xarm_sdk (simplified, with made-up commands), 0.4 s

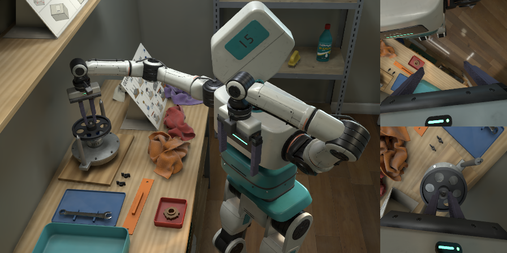R 415 -640 219, 0 0 -100, 97 -25 0, 27. L 272 139 447, 0 0 -100, 0 100 0, 128. Base. Camera 951 866 1330, -46 -65 -61, -80 60 -4
right.set_servo_cartesian([415.2, -640.3, 218.6, 180.0, -0.1, 75.3])
right.set_gripper_position(180)
left.set_servo_cartesian([271.5, 138.9, 447.2, -179.9, 0.0, -180.0])
left.set_gripper_position(850)
base.move(0.0, 0.0, 0.0)

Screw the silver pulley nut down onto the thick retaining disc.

right.set_servo_cartesian([415.2, -640.1, 218.2, 180.0, 0.0, 127.0])
left.set_servo_cartesian([271.5, 138.8, 447.3, -180.0, 0.0, -180.0])
